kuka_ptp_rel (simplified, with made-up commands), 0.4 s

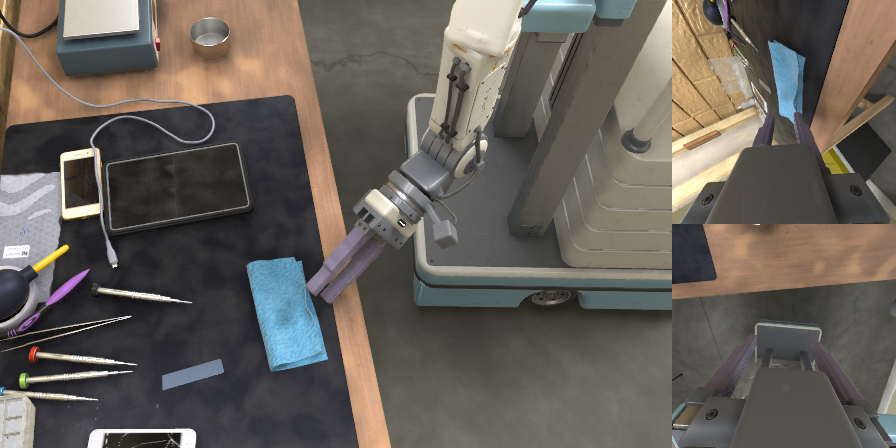R joints -44 15 119 0 46 44, 537 60 945, 0 0 -100, 0 -100 0, 80. L joints 67 58 125 -24 -65 -104, 563 622 797, 65 60 -47, -48 -15 -86, 28. Torso joints 658. Camera 562 1022 1569, -2 -54 -84, -100 -1 2

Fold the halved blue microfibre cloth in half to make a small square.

L: PTP_REL {A1 -4.38, A2 -7.79, A3 0.73, A4 9.42, A5 15.15, A6 10.30}
